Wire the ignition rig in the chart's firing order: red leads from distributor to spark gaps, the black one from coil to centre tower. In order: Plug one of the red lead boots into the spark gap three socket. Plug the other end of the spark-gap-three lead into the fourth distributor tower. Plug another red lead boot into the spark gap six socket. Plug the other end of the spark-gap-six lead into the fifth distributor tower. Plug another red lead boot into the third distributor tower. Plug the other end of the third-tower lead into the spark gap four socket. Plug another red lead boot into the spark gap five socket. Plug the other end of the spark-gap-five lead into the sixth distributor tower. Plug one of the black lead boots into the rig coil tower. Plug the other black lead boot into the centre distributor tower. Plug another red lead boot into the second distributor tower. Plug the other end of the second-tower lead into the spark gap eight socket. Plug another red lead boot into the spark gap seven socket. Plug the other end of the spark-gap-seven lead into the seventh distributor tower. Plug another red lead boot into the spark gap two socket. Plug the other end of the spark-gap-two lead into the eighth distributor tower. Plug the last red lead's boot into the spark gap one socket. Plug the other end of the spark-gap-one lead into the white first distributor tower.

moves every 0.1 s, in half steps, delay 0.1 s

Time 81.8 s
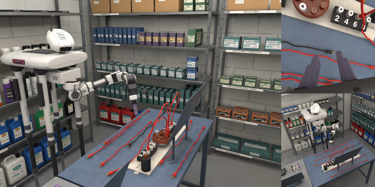C518 R486650604511596475505474403032e451610703

R417506423496482532500e522502440
R425510420496482532500e522508436
R433516414496482534500e522516432
R439522410496482534500e522526426
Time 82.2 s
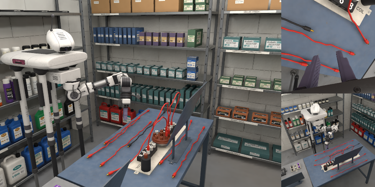C518 R471652588494596473522475406032e454611693

R449528406496480532500e521532424
R457532404496480532500e517536424
R467538402496482532500e513542424
R475540400496482532500e509546420
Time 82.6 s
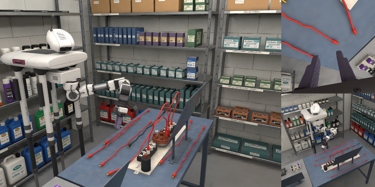C518 R460659565473591467543481412032e460619673

R481544400496482530500e505552418
R485546400494482530500e499550424
R489548400494482530500
R491548402496482528500
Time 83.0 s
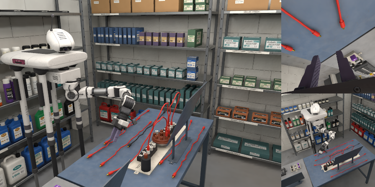C518 R457669544458581460558491419032e460630655

R491552404496482528500
R495560414496484526500
R506576446496488516500
R514588480496492508500e490548482
